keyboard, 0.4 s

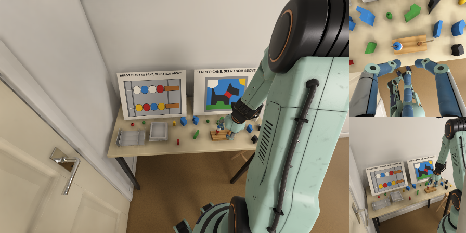R 275 625 447, 1 97 25, 82 13 -55, 35, tips 0 -26 146, 22 13 147, -22 13 147. Base. Camera 1519, 0 75 66, 100 0 0

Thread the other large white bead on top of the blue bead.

> d69 r4 k1 e14 j1
